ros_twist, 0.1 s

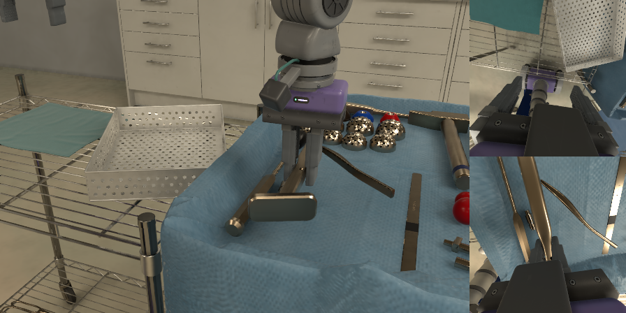R 385 -497 950, 0 0 -100, 5 -100 0, 18. L 468 -5 1112, 0 0 -100, 0 -100 0, 94. Camera -155 -626 1239, 83 34 -44, 38 -93 -1

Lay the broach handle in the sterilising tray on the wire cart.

right_twist: {linear: {x: 0.000, y: 0.000, z: 0.000}, angular: {x: 0.00, y: 0.00, z: 0.00}}
right_gripper: {position: 0.000}
left_twist: {linear: {x: 0.000, y: 0.000, z: 0.000}, angular: {x: 0.00, y: 0.00, z: 0.00}}
left_gripper: {position: 0.094}
